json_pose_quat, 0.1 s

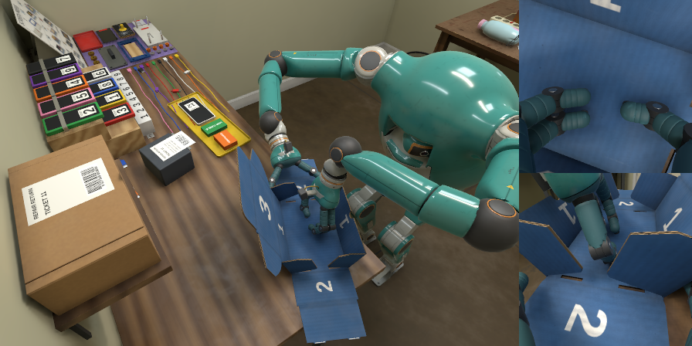R 521 -41 28, 19 91 -36, 98 -20 -1, 126, tips 0 -86 139, 12 91 136, -12 85 140. L 548 42 5, 33 2 -95, -18 -98 -8, 26, tips 0 22 129, 12 -21 130, -12 -21 130. Base. Camera 905 373 739, -35 -57 -75, -84 54 -2
{"right": {"position": [0.521, -0.041, 0.028], "rotation": [0.359, -0.641, -0.519, -0.437], "gripper": 0.126, "thumb": [0.000, -0.086, 0.139], "index": [0.012, 0.091, 0.136], "middle": [-0.012, 0.085, 0.140]}, "left": {"position": [0.548, 0.042, 0.005], "rotation": [0.026, -0.982, 0.095, -0.164], "gripper": 0.026, "thumb": [0.000, 0.022, 0.129], "index": [0.012, -0.021, 0.130], "middle": [-0.012, -0.021, 0.130]}, "base": [0.000, 0.000, 0.000]}

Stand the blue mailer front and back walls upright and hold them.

{"right": {"position": [0.512, -0.031, 0.027], "rotation": [0.355, -0.645, -0.513, -0.441], "thumb": [0.000, -0.096, 0.130], "index": [0.012, 0.099, 0.129], "middle": [-0.012, 0.096, 0.132]}, "left": {"position": [0.548, 0.043, -0.002], "rotation": [0.026, -0.982, 0.095, -0.162], "gripper": 0.027, "thumb": [0.000, 0.023, 0.130], "middle": [-0.012, -0.021, 0.134]}}
